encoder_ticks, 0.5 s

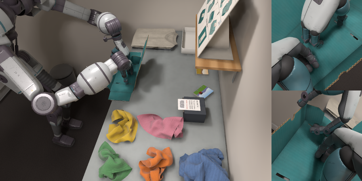R joints 67 25 -49 91 72 -74 -48, 699 19 823, 7 1 -100, -2 100 1, 70, tips 21 12 153, 29 103 154, 6 101 155. L joints 65 37 -49 113 49 -101 46, 605 127 863, -44 6 -89, -89 11 45, 62, tips 21 -17 153, 30 -99 155, 6 -99 155. Torso joints 473. Base. Camera 1023 -957 1728, -19 68 -71, 98 21 -7
2807,2334,1490,3086,2864,1208,1506,70,21,12,153,29,103,154,6,101,155,2784,2473,1496,3329,2603,893,2570,62,21,-17,153,30,-99,155,6,-99,155,473,0,0,2048

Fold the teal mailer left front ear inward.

2803,2331,1483,3070,2859,1213,1493,66,21,13,153,30,100,154,6,101,155,2784,2461,1490,3282,2589,925,2545,64,21,-22,153,30,-100,155,6,-99,155,472,0,0,2048
